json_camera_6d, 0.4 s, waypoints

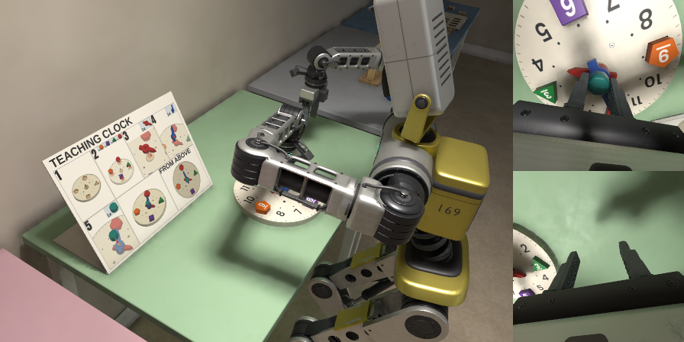R 173 -175 1471, -8 80 60, 50 -48 71, 62. L 71 26 1294, -8 80 59, -90 20 -39, 30. Base. Camera 845, 8 -80 -60
{"right": {"position": [0.173, -0.175, 1.471], "rotation": [-0.860, -0.358, 0.364, 0.504, -0.485, 0.715], "gripper": 0.062}, "left": {"position": [0.071, 0.026, 1.294], "rotation": [0.426, 0.566, -0.706, -0.901, 0.197, -0.386], "gripper": 0.030}, "base": [0.000, 0.000, 0.000]}

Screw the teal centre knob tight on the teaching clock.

{"right": {"position": [0.173, -0.175, 1.471], "rotation": [-0.860, -0.358, 0.364, 0.504, -0.484, 0.715], "gripper": 0.062}, "left": {"position": [0.071, 0.024, 1.293], "rotation": [0.418, 0.568, -0.709, -0.905, 0.192, -0.380], "gripper": 0.062}, "base": [0.000, 0.000, 0.000]}
